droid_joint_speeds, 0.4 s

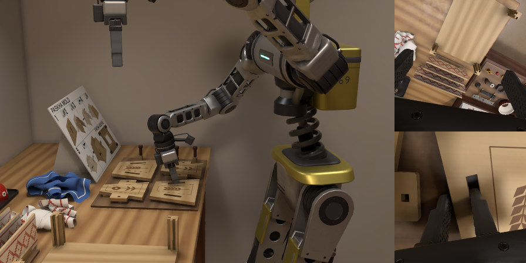R joints 15 45 -37 100 55 -95 32, 319 -273 773, -24 5 -97, 0 100 5, 25. L joints 133 22 -121 65 130 -97 35, 506 166 1248, 0 0 -100, 0 100 0, 110. Torso joints 468. Base. Camera 524 1278 1388, -17 -95 -27, -98 17 0

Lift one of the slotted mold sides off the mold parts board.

[0.00, -0.02, -0.01, -0.03, -0.02, 0.02, -0.01, 1.00, 0.00, -0.01, 0.00, -0.01, 0.00, 0.00, 0.00, 0.00, -0.001, 0.000, 0.000, 0.000]
